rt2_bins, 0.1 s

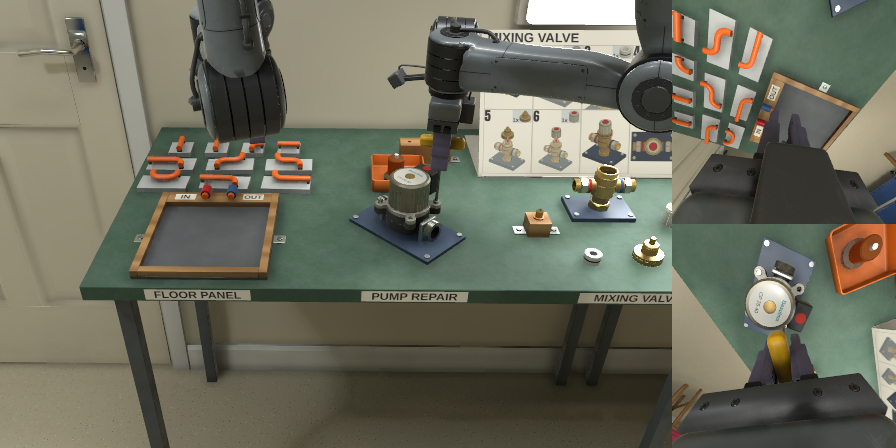R 238 -83 151, 0 1 -100, 97 -23 0, 21. L 299 240 168, 0 0 -100, -98 -20 0, 16. Base. Camera -767 89 701, 83 1 -56, 1 -100 0

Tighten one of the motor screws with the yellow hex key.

0 128 128 128 128 128 128 215 128 128 128 128 128 128 211 128 128 128
